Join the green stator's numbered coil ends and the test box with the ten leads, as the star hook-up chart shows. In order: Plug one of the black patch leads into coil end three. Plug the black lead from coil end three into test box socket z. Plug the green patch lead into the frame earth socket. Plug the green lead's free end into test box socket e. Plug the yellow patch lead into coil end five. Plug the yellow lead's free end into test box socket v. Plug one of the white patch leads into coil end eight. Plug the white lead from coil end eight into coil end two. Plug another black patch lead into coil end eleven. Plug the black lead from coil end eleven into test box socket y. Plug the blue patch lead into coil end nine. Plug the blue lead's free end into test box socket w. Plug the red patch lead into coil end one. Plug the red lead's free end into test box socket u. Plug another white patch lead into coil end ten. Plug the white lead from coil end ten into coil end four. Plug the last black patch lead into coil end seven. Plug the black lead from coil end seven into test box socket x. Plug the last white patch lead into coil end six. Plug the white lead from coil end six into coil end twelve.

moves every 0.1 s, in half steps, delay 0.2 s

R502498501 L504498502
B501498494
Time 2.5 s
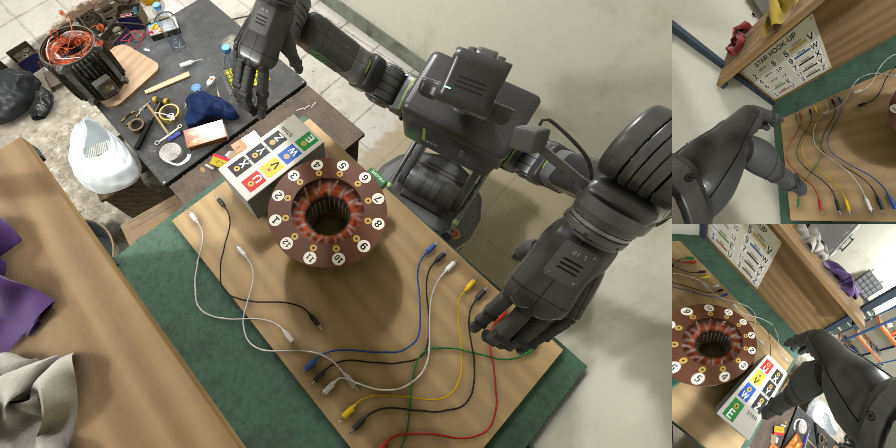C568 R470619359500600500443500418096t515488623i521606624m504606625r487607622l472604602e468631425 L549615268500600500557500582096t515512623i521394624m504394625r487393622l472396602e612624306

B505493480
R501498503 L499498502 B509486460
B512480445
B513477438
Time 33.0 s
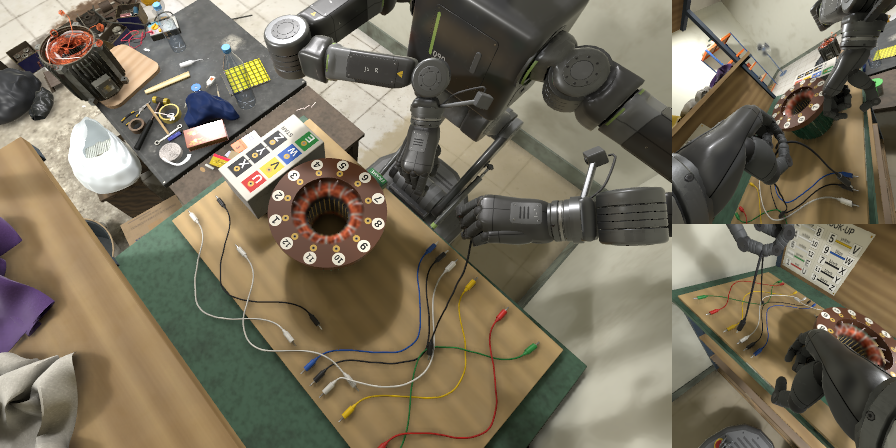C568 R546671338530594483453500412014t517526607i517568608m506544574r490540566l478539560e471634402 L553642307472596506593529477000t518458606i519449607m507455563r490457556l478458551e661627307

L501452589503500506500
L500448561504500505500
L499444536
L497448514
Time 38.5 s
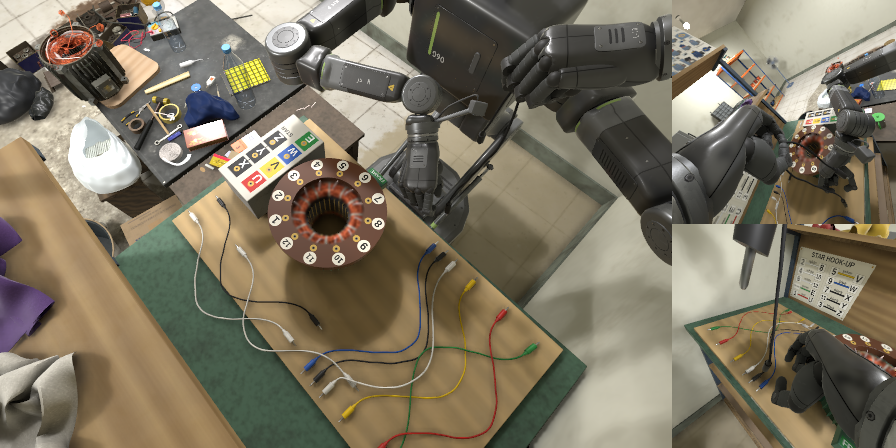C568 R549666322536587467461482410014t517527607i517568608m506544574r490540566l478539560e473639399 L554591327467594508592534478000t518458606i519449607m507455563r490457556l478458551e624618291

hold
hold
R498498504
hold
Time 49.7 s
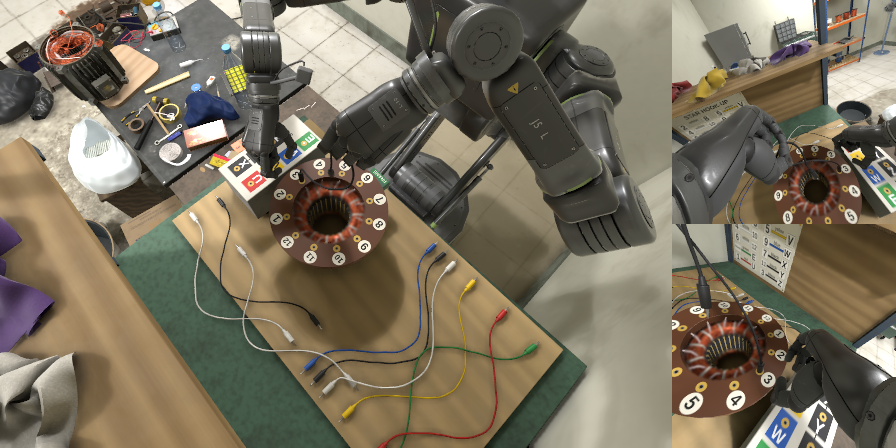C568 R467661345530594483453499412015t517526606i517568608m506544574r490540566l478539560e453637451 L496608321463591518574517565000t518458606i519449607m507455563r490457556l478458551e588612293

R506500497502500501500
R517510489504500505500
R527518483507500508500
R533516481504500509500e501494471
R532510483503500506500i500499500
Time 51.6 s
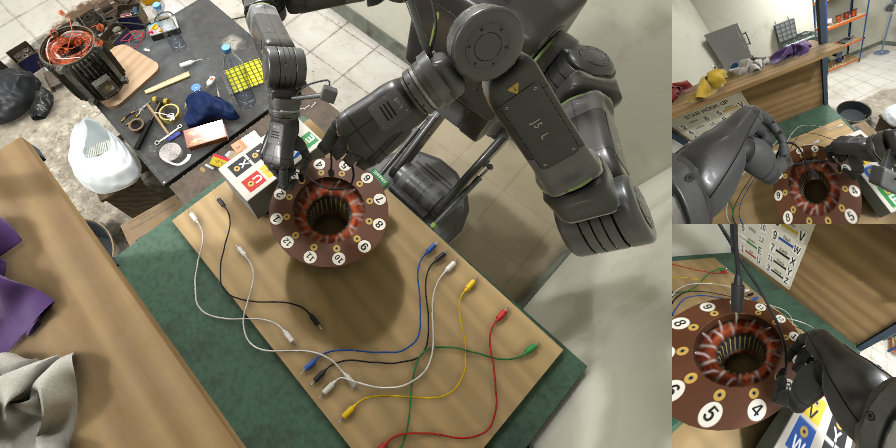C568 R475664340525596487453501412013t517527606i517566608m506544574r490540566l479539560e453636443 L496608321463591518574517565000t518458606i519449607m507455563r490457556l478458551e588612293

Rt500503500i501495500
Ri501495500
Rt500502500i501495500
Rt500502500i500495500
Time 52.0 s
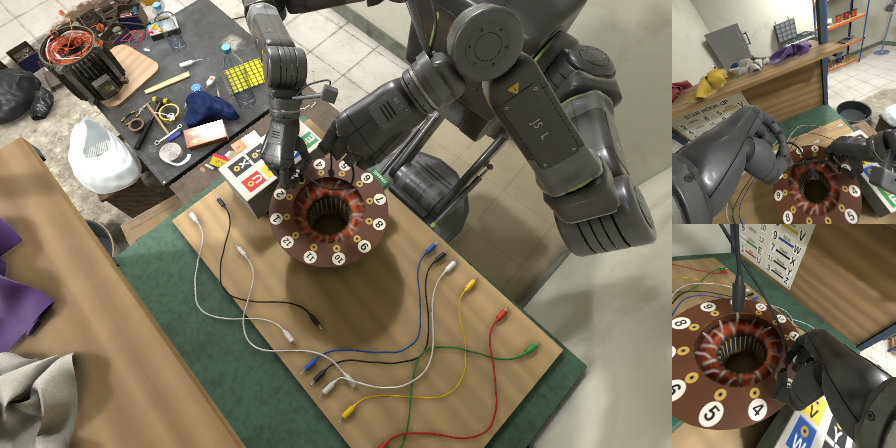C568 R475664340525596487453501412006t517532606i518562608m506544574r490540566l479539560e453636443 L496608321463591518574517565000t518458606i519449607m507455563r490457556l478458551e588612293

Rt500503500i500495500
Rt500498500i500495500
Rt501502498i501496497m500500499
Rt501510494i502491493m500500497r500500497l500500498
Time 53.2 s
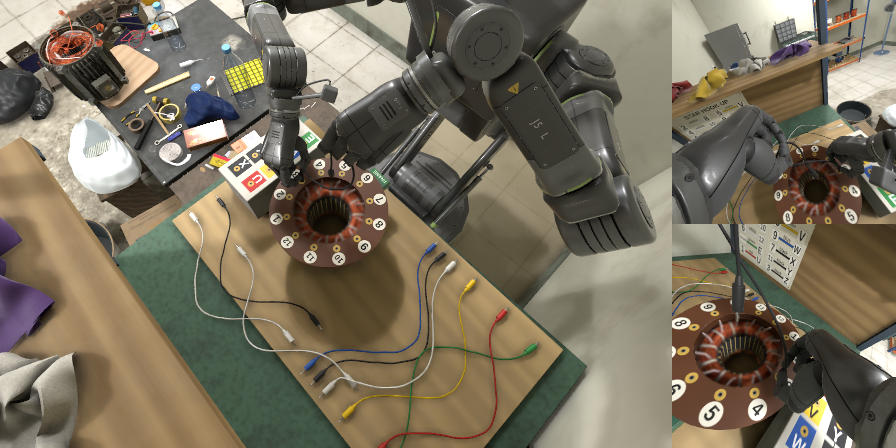C568 R475664340525596487453501412001t518534607i518555609m507544568r491540560l479539555e453636443 L496608321463591518574517565000t518458606i519449607m507455563r490457556l478458551e588612293

R498502504
Rm500500497r499501498l500501498
hold
R501502503
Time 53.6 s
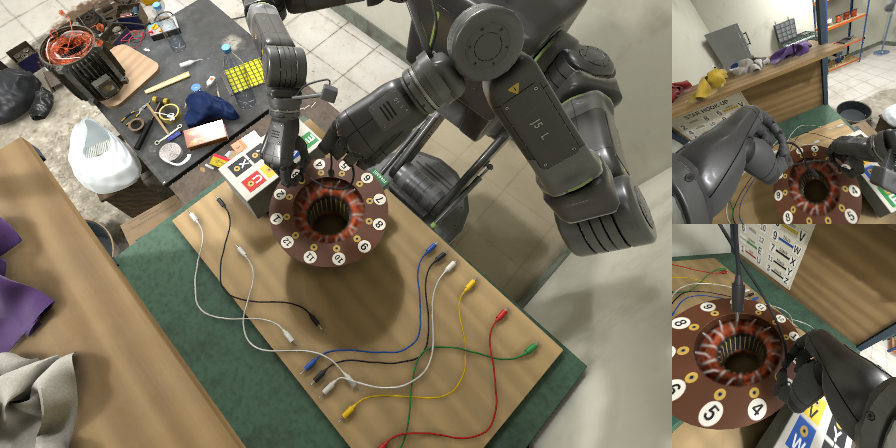C568 R475664340525596487453500412001t518534607i519556609m507544565r491541557l479540552e453636443 L496608321463591518574517565000t518458606i519449607m507455563r490457556l478458551e588612293

Rm500501499r500502499l500501499
Rt502521487i504481486
R500508504t503527481i506476480l500501500
R502516505t503527480i506475478
R502522505t503528480
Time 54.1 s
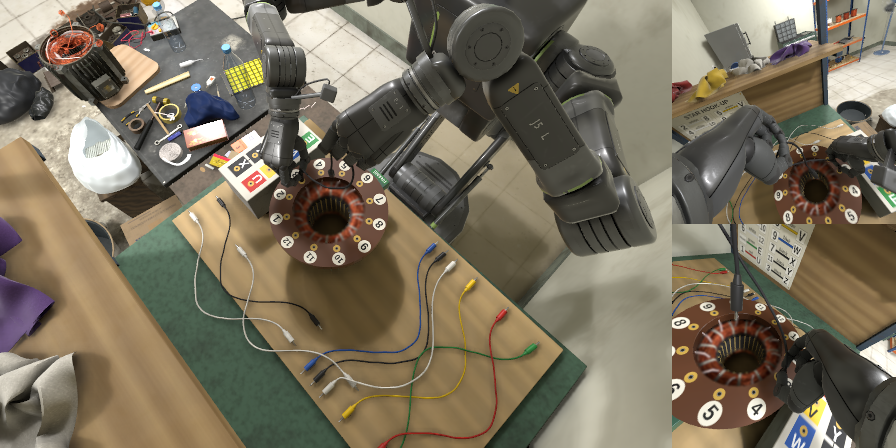C568 R474664340525596487453500412001t518534607i519556609m507545563r490543556l478541551e453636443 L496608321463591518574517565000t518458606i519449607m507455563r490457556l478458551e588612293

R502528505i506474478
R502528505
Rt504528480i506474479
hold
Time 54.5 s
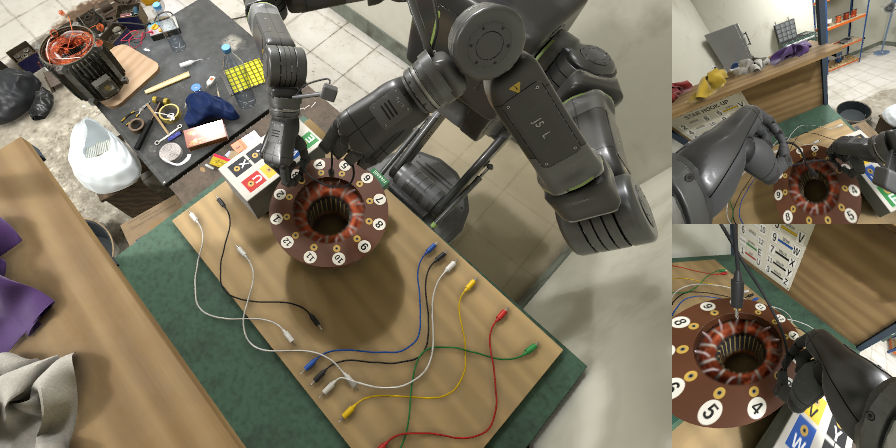C568 R475665341525596486453499412001t518534606i519556608m507545563r490543556l478541551e453637444 L496608322463591518574518565000t518458606i519449607m507455563r490457556l478458551e588612293

hold
hold
R500526504
R501530507
R501532507
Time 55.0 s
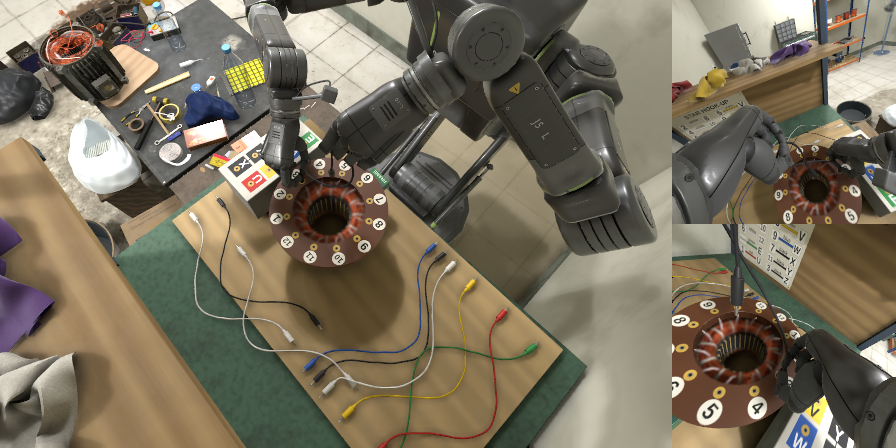C568 R475666341525596486453500412001t518535606i519556608m507545563r490543556l478541551e453637444 L496608321463591518574517565000t518458606i519449607m507455563r490457556l478458551e588613293

hold
hold
R501520503
R499512502
R500502500
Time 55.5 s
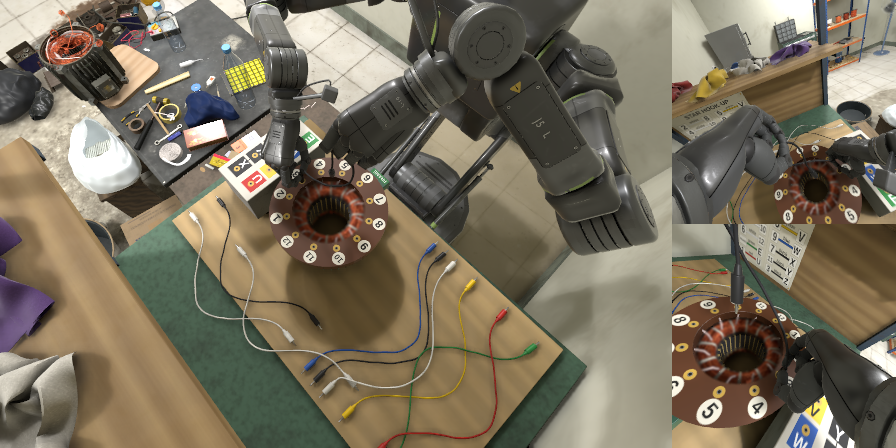C568 R475666341524596486453499412001t518535606i519557608m507545563r490543556l478541551e453638444 L496608322463591518574518565000t518458606i519449607m507455563r490457556l478458551e588613293

R500494500
R500494500
R500494500
hold
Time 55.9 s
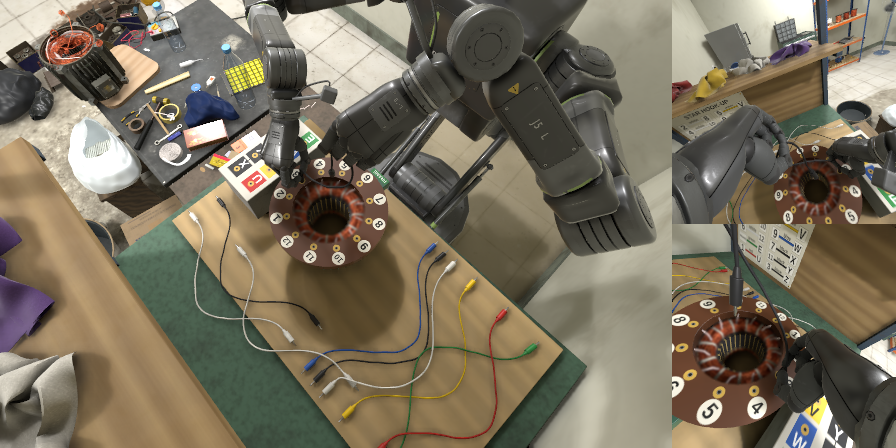C568 R475666341525596488453501412001t518535607i519557609m507545563r490543556l478541551e453637443 L496608321463591518574517565000t518458606i519449607m507455563r490457556l478458551e588612293

hold
R502498501
R502502501t503522485i505478484
Rt501508496i502492496
Rt500499500i500501500
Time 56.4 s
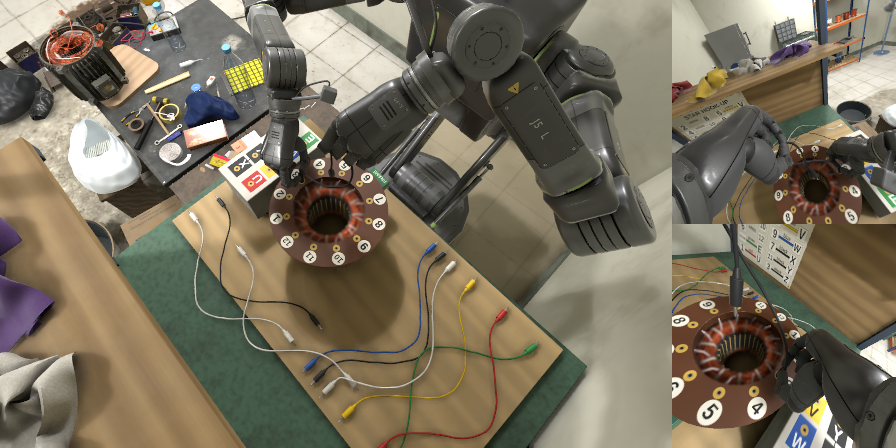C568 R474665341525596487452500412000t518535607i519557609m507545563r490543556l478541551e453637443 L496608321463591518574517565000t518458606i519449607m507455563r490457556l478458551e588612293

hold
Rt499498500i499503500
Rt500497500i499503500
Rt500494500i499507500m500500502r500499501l500499501
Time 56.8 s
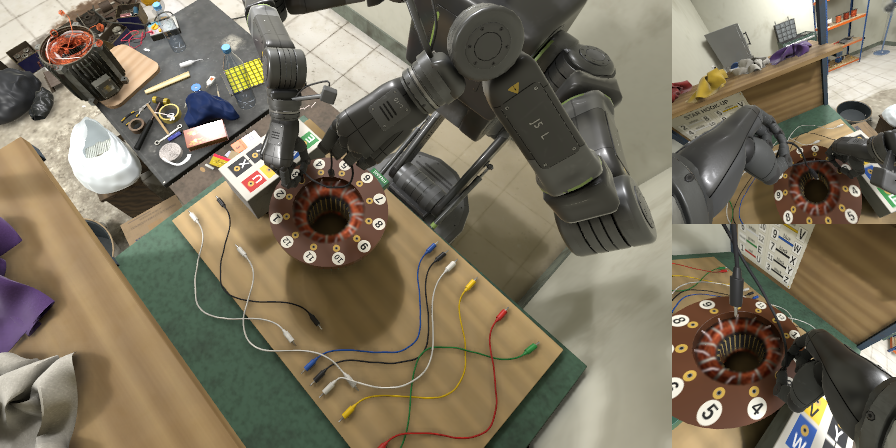C568 R474666341525596487452501412002t518534607i519557609m507545563r490543556l478541551e453637443 L496608321463591518574517565000t518458606i519449607m507455563r490457556l478458551e588612293

Ri500505499m500499506r500497503l500499504
Rt500499500i500503499m500498507r500498506l500499503
Ri500500499m500499507l501499506
Rt499502500m500500506r500500503
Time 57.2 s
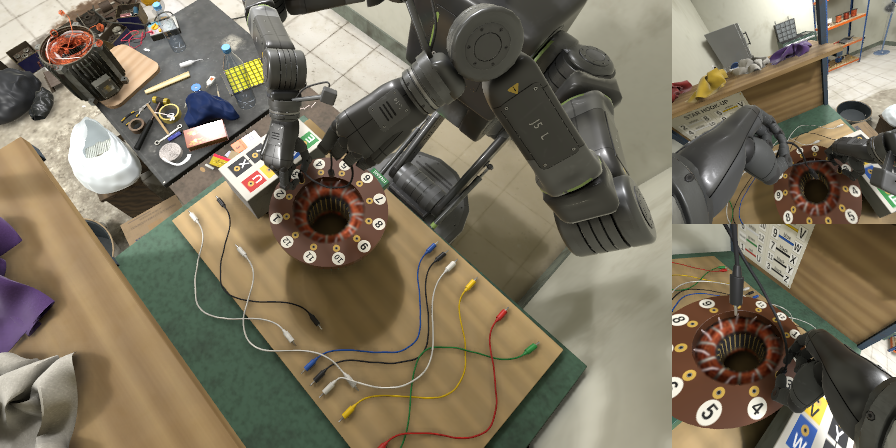C568 R474666341525596487453501412010t518529607i518563609m507544566r490541558l478540553e453637443 L496608321463591518574517565000t518458606i519449607m507455563r490457556l478458551e588612293

Rr500500502l501499504
R499492502t499497500i499503500r500500502
R489472508t499495500i499504500r500500502
R476448515t500496500r500500502 L499498506
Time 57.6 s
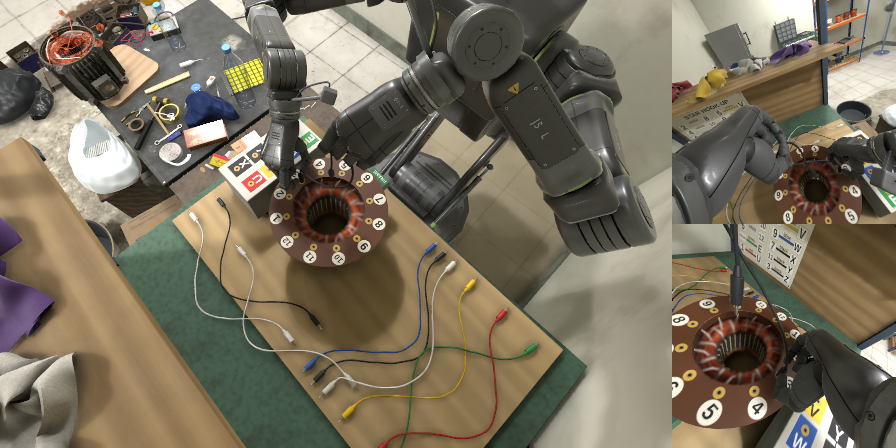C568 R475666341525596487453501412008t517531607i518563608m507543573r490540563l479539559e453637443 L496608321463591518574517565000t518458606i519449607m507455563r490457556l478458551e588612293

R464426526r500500502e495462522 L485500524
R456416536 L467500546
R453414547500502500500 L447502567
R453424559498504499500 L436502579
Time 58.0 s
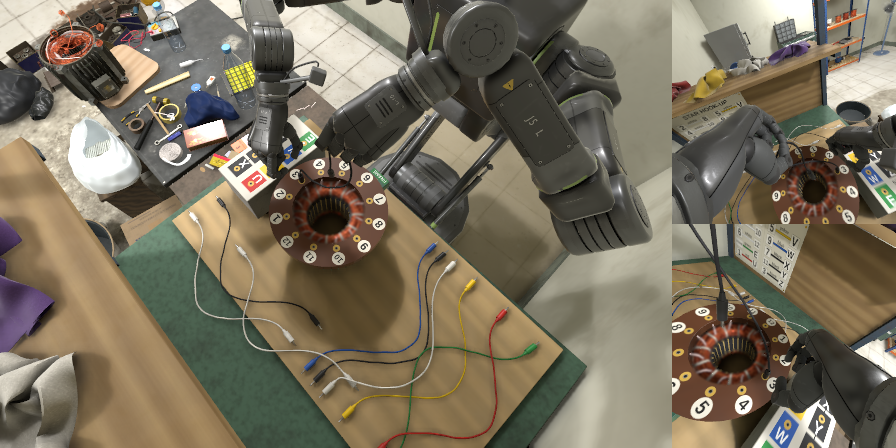C568 R469655344525596487452501412014t517527607i517567608m507543574r490540565l479539559e453633446 L494608324463591518574517565000t518458606i519449607m507455563r490457556l478458551e586612293

R458446575498510499500 L432504586500498500500
R467468593497514496500 L434502587e424474550
R475486604497518496500 L434502587e426476556
R477496608497520496500 L435502586e427478561
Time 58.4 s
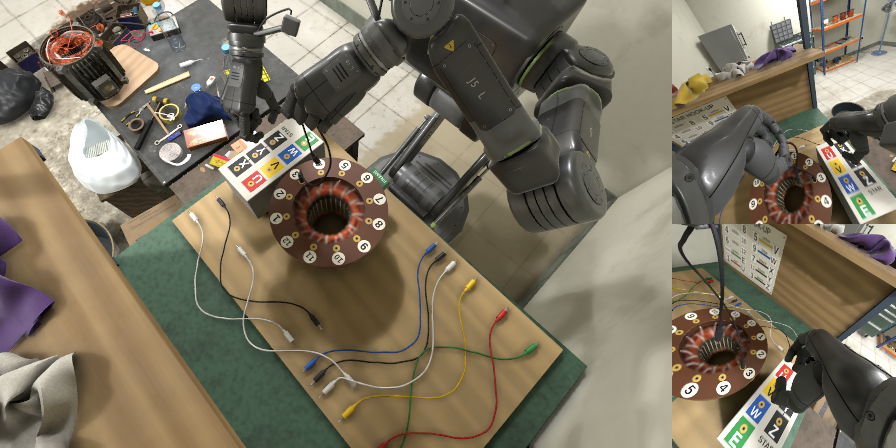C568 R459642357525596485448500414014t517527607i517567608m507544574r490540566l479539559e452627455 L481609340463591517574517565000t518458606i519449607m507455563r490457556l478458551e571609300

R478502606497520496500 L436502584e429480567
R480504602498518495500 L439504578
R484500586498516495500 L447502567
R491500565499512497500 L460502551
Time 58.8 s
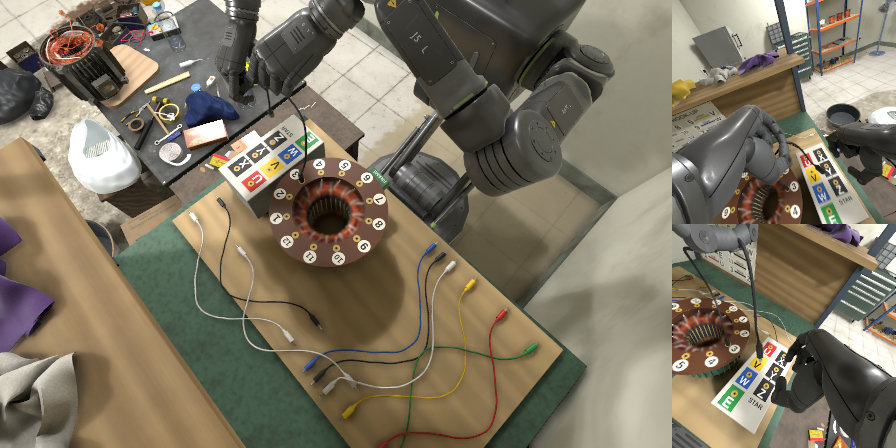C568 R454641379525595479437499422014t517527607i517567608m507544574r490540566l479539559e456628477 L466610357464592517574517566000t518458606i519449607m507455563r490457556l478458551e557604313

R498498535500508500500 L479498527
R501498512 L495498509
hold
hold
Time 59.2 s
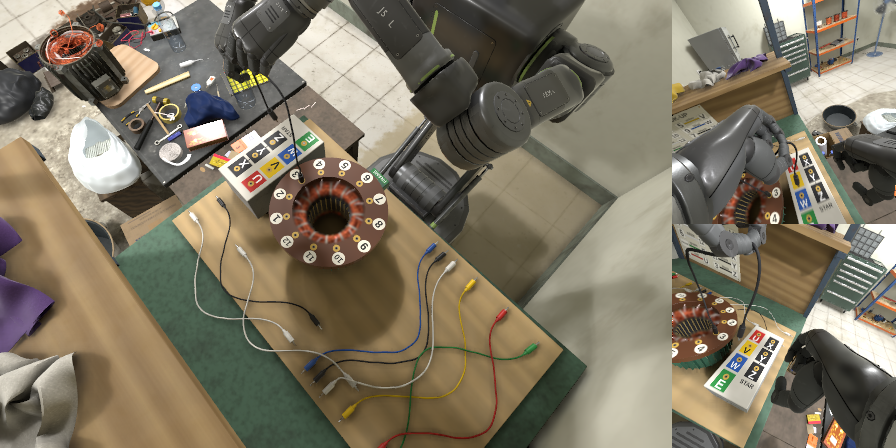C568 R452642391525594476431500428014t517526607i517567608m507544574r490540566l479539559e462629491 L459610367463591517573517566000t518458606i519449607m507455563r490457556l478458551e548602323

hold
hold
hold
L504496500
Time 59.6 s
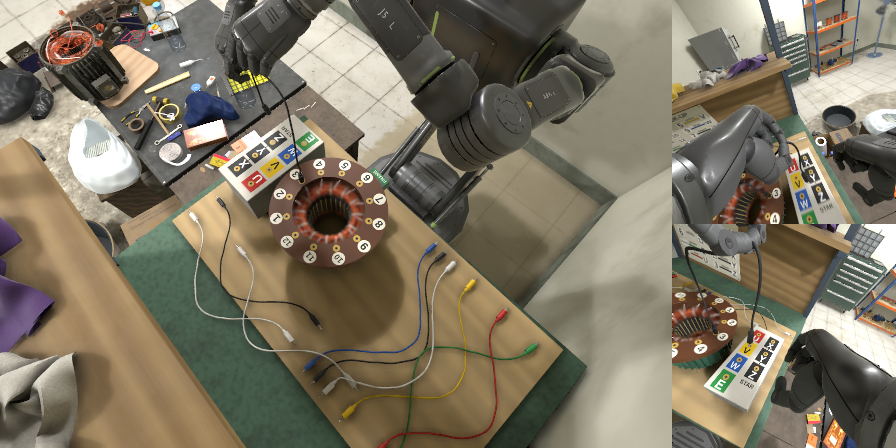C568 R452642390525594476431500428014t517526607i517567608m507544574r490540566l479539559e462629491 L459611366463591517573517566000t518458606i519449607m507455563r490457556l478458551e548602323

hold
hold
L504498500
hold
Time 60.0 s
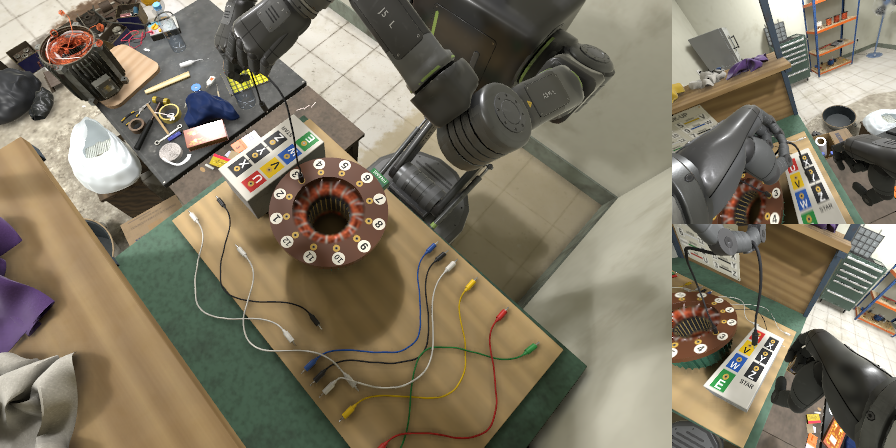C568 R452642390525594476431500428014t517526607i517567608m507544574r490540566l479539559e462629491 L459610366463591517573517566000t518458606i519449607m507455563r490457556l478458551e548602323

hold
hold
hold
hold
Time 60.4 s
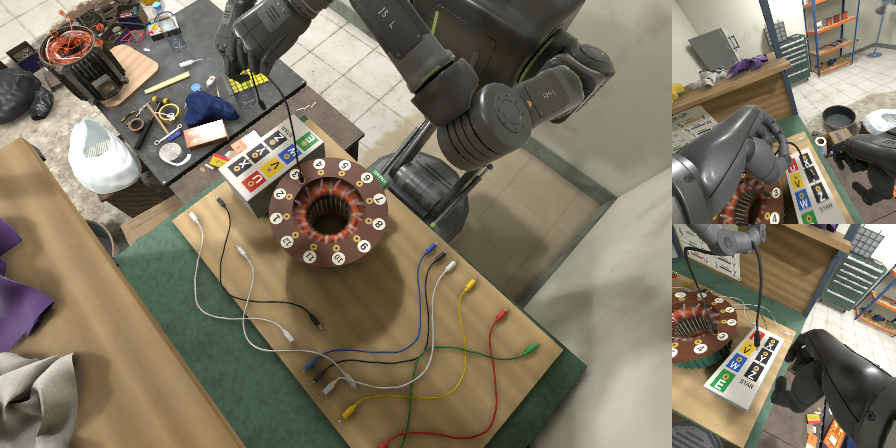C568 R451642390525594476431500428014t517526607i517567608m507544574r490540566l479539559e462629491 L459610366463591517573517566000t518458606i519449607m507455563r490457556l478458551e548602323

hold
hold
hold
hold
